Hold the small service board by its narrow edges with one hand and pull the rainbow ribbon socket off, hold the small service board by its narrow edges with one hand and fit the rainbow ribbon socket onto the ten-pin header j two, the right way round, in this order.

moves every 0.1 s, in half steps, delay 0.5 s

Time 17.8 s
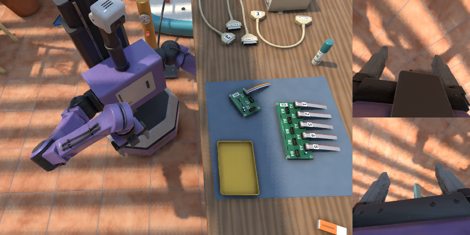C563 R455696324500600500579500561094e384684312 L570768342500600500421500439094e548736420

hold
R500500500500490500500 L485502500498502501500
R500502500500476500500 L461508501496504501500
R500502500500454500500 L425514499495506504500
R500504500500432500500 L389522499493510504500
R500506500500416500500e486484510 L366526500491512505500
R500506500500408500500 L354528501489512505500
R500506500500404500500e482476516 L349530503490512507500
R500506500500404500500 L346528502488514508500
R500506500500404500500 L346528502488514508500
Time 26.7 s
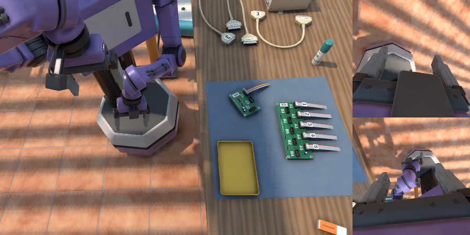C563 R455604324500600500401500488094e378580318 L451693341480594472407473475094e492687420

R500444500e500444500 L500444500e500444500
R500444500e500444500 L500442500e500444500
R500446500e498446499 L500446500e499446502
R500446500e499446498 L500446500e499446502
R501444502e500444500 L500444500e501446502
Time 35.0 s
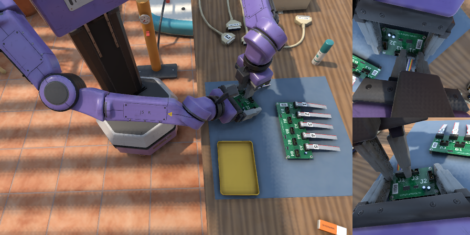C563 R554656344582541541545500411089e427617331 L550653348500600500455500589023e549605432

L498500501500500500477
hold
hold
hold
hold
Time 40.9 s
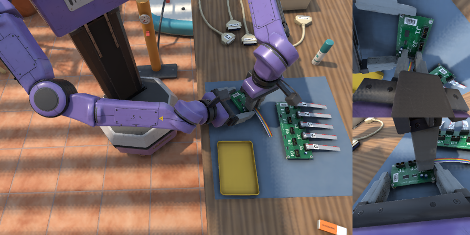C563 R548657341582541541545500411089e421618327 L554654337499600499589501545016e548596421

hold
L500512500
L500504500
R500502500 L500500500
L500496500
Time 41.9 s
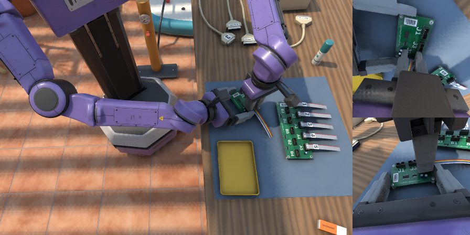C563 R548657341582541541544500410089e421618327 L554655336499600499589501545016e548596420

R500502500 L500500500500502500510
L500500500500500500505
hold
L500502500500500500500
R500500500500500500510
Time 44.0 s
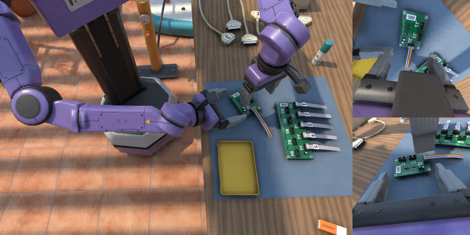C563 R539651337582541540544500410094e411617321 L554639336499600499589501545079e550588421

hold
hold
hold
hold
hold
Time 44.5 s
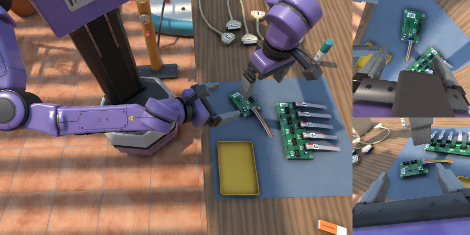C563 R533640334582541541544500410094e404612315 L554629337499600499589501545094e550583421

hold
hold
hold
hold
hold
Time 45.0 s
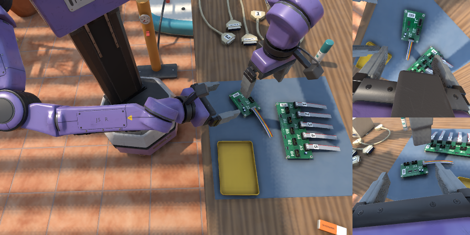C563 R533639334582541541545500411094e404611315 L554628337499600499589501545094e550583420

hold
hold
hold
hold
hold
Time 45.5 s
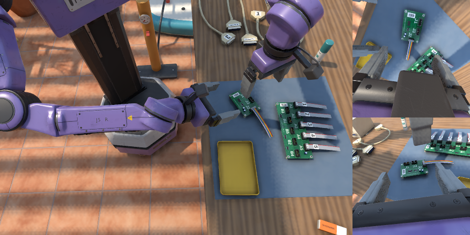C563 R533639334582541541545500411094e404611315 L554628337499600499589501545094e550583420

done
